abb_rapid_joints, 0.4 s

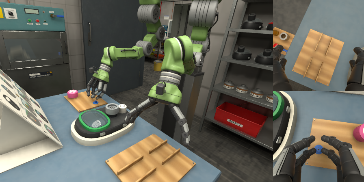R joints -15 -45 88 51 21 -75 111, 527 -82 58, 50 12 -86, 25 -97 0, 13, tips 18 -15 147, 18 14 147, -18 14 146, -18 -14 147. L joints 26 -23 81 55 148 103 -122, 537 417 146, 41 20 -89, 43 -90 0, 126, tips 18 90 136, 18 -90 137, -18 -90 136, -18 90 137. Torso joints 756. Base. Camera 819 675 435, -57 -72 -39, -80 59 6
T_ROB_R: MoveAbsJ [-14.7,-44.7,88.1,51.2,20.5,-74.9,111.5], vmax, fine, tool0;
T_ROB_R: g_MoveTo 13.4;
T_ROB_R: Set_thumb [18.4,-15.0,146.6];
T_ROB_R: Set_index [18.4,14.5,146.5];
T_ROB_R: Set_middle [-18.4,14.4,146.2];
T_ROB_R: Set_ring [-18.4,-14.3,146.7];
T_ROB_L: MoveAbsJ [25.7,-23.1,80.9,54.5,147.9,103.0,-122.1], vmax, fine, tool0;
T_ROB_L: g_MoveTo 126.1;
T_ROB_L: Set_thumb [18.4,90.4,136.0];
T_ROB_L: Set_index [18.4,-90.2,136.5];
T_ROB_L: Set_middle [-18.4,-90.2,136.5];
T_ROB_L: Set_ring [-18.4,89.8,136.6];
Set_torso [755.5];
Set_base [0.0,0.0,0.0];

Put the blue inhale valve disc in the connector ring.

T_ROB_R: MoveAbsJ [-14.7,-43.5,86.1,50.2,19.8,-72.7,110.8], vmax, fine, tool0;
T_ROB_R: g_MoveTo 13.6;
T_ROB_R: Set_thumb [18.4,-14.2,146.6];
T_ROB_R: Set_index [18.4,14.2,146.3];
T_ROB_R: Set_middle [-18.4,14.8,146.3];
T_ROB_R: Set_ring [-18.4,-14.3,146.5];
T_ROB_L: Set_thumb [18.4,90.4,136.1];
T_ROB_L: Set_index [18.4,-90.1,136.6];
T_ROB_L: Set_ring [-18.4,89.8,136.7];
